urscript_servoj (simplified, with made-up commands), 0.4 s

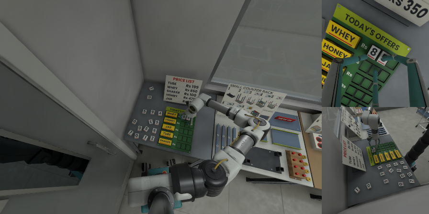R joints 67 62 -92 98 -104 65 -31, 465 -278 35, 6 6 -100, -35 -93 -8, 54, tips 0 -35 200, 26 16 194, -30 17 200. Torso joints 450. Base. Camera 35 -14 1156, 46 -5 -89, -12 -99 0
servoj([1.1720, 1.0801, -1.6048, 1.7078, -1.8181, 1.1343, -0.5398])
rq_move(177)
set_thumb([0.000, -0.035, 0.200])
set_index([0.026, 0.016, 0.194])
set_middle([-0.030, 0.017, 0.200])
set_torso([0.450])
set_base([0.000, 0.000, 0.0000])

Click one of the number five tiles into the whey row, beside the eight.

servoj([1.1676, 1.0860, -1.5998, 1.6928, -1.7623, 1.1402, -0.5847])
rq_move(168)
set_index([0.037, 0.018, 0.205])
set_torso([0.449])
set_base([0.000, 0.000, 0.0003])
